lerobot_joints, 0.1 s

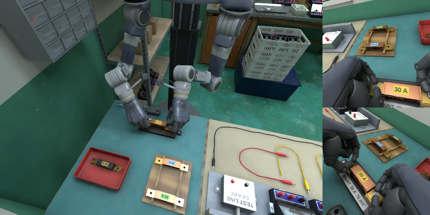R joints 35 26 -48 102 46 -83 2, 461 -59 38, -19 32 -93, 86 51 0, 1, tips 17 34 106, 19 55 108, 6 43 74, -10 40 66, -22 39 60. L joints -23 12 -10 112 -22 -88 65, 463 38 39, 18 -33 -93, -87 -50 0, 0, tips 17 -35 106, 19 -56 108, 6 -43 74, -10 -40 66, -21 -39 59. Torso joints 521. Base. Camera 847 106 633, -62 -17 -77, -25 97 0
{"right_j1.pos": 35.3, "right_j2.pos": 26.4, "right_j3.pos": -48.1, "right_j4.pos": 101.8, "right_j5.pos": 45.7, "right_j6.pos": -82.6, "right_j7.pos": 2.2, "right_grip.pos": 1, "right_thumb_x.pos": 17.2, "right_thumb_y.pos": 33.6, "right_thumb_z.pos": 106.2, "right_index_x.pos": 18.8, "right_index_y.pos": 55.3, "right_index_z.pos": 107.9, "right_middle_x.pos": 6.5, "right_middle_y.pos": 43.1, "right_middle_z.pos": 74.0, "right_ring_x.pos": -9.7, "right_ring_y.pos": 40.3, "right_ring_z.pos": 65.7, "right_little_x.pos": -21.5, "right_little_y.pos": 38.8, "right_little_z.pos": 59.5, "left_j1.pos": -23.3, "left_j2.pos": 11.9, "left_j3.pos": -9.9, "left_j4.pos": 111.8, "left_j5.pos": -21.9, "left_j6.pos": -88.2, "left_j7.pos": 64.8, "left_grip.pos": 0, "left_thumb_x.pos": 17.4, "left_thumb_y.pos": -34.7, "left_thumb_z.pos": 105.8, "left_index_x.pos": 18.6, "left_index_y.pos": -55.8, "left_index_z.pos": 107.7, "left_middle_x.pos": 6.4, "left_middle_y.pos": -43.4, "left_middle_z.pos": 73.6, "left_ring_x.pos": -9.8, "left_ring_y.pos": -40.0, "left_ring_z.pos": 65.5, "left_little_x.pos": -21.2, "left_little_y.pos": -38.7, "left_little_z.pos": 59.2, "t1.pos": 521.3, "forward.pos": 0.0, "left.pos": 0.0, "turn_left.pos": 0.0}

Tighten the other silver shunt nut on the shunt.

{"right_j1.pos": 34.8, "right_j2.pos": 19.8, "right_j3.pos": -48.8, "right_j4.pos": 108.6, "right_j5.pos": 31.3, "right_j6.pos": -80.6, "right_j7.pos": 15.8, "right_grip.pos": 0, "right_thumb_x.pos": 18.2, "right_thumb_y.pos": 36.8, "right_thumb_z.pos": 104.6, "right_index_x.pos": 19.4, "right_index_y.pos": 52.8, "right_index_z.pos": 105.9, "right_middle_x.pos": 6.5, "right_middle_y.pos": 43.5, "right_middle_z.pos": 71.5, "right_ring_x.pos": -9.7, "right_ring_y.pos": 40.4, "right_ring_z.pos": 62.7, "right_little_x.pos": -20.6, "right_little_y.pos": 38.8, "right_little_z.pos": 56.9, "left_j1.pos": -18.1, "left_j2.pos": 10.6, "left_j3.pos": -7.5, "left_j4.pos": 113.2, "left_j5.pos": -8.8, "left_j6.pos": -83.0, "left_j7.pos": 46.6, "left_grip.pos": 0, "left_thumb_x.pos": 18.5, "left_thumb_y.pos": -41.1, "left_thumb_z.pos": 102.8, "left_index_x.pos": 19.8, "left_index_y.pos": -49.6, "left_index_z.pos": 104.3, "left_middle_x.pos": 6.4, "left_middle_y.pos": -43.4, "left_middle_z.pos": 71.2, "left_ring_x.pos": -9.8, "left_ring_y.pos": -40.0, "left_ring_z.pos": 63.0, "left_little_x.pos": -20.6, "left_little_y.pos": -38.7, "left_little_z.pos": 56.7, "t1.pos": 521.1, "forward.pos": 0.0, "left.pos": 0.0, "turn_left.pos": 0.0}
